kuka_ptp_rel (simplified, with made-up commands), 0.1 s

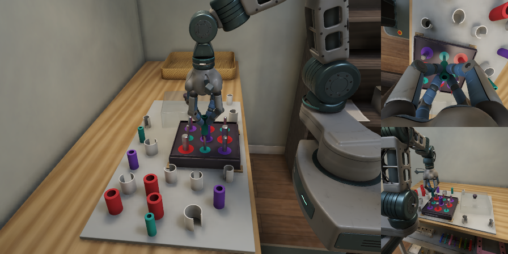R joints 81 -86 9 111 0 60 38, 426 -132 170, 0 0 -100, 84 -54 0, 16, tips 0 -18 157, 18 0 157, 0 17 158, -18 0 157. Torso joints 578. Base. Camera 370 536 552, 12 -84 -52, -99 -12 -4

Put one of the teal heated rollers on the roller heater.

PTP_REL {A1 0.42, A2 -0.46, A3 0.13, A4 1.15, A5 -0.12, A6 -1.75, A7 0.16}
GRIP(1.4)
